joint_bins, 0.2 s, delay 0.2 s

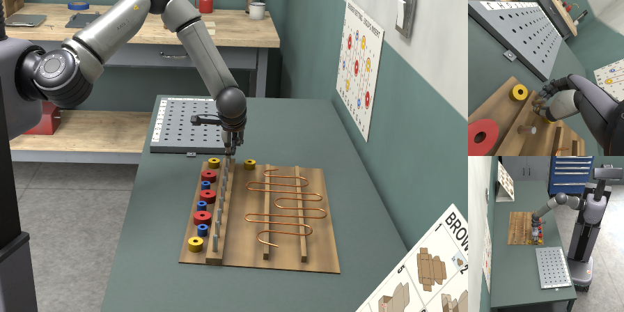R joints 132 21 -55 111 -86 59 40, 355 -440 43, 1 0 -100, 98 20 1, 18, tips 13 25 104, 20 55 105, 5 55 105, -8 34 55. Torso joints 774. Base. Camera -938 -889 689, 86 29 -43, 34 -94 4

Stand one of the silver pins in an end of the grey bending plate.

128 128 128 128 128 128 128 34 128 131 128 128 125 128 128 124 128 128 128 128 128 128 128 128
